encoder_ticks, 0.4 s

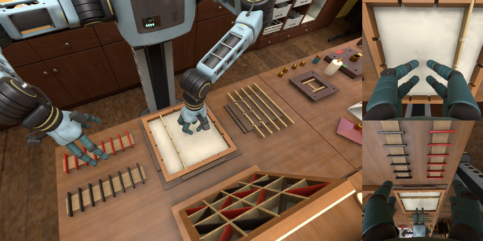R joints 123 78 -124 101 -68 81 20, 445 -353 172, 0 30 -95, -100 1 0, 112, tips 19 -66 131, 19 66 131, -19 66 131, -19 -66 131. L joints 94 4 -110 77 -82 72 -19, 470 -37 66, 1 0 -100, -1 -100 0, 14, tips 19 15 131, 19 -15 131, -19 -15 131, -19 15 131. Torso joints 680. Base. Camera 767 -214 622, -51 22 -83, 42 91 -1
3442,2933,638,3194,1279,2965,2272,112,19,-66,131,19,66,131,-19,66,131,-19,-66,131,3120,2095,796,2929,1119,2863,1830,14,19,15,131,19,-15,131,-19,-15,131,-19,15,131,680,0,0,2048

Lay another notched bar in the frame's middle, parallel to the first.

3442,2933,638,3194,1278,2964,2271,112,19,-66,131,19,66,131,-19,66,131,-19,-66,131,3163,2312,748,3102,1100,2834,1777,14,19,15,131,19,-16,131,-19,-15,131,-19,15,131,680,0,0,2048
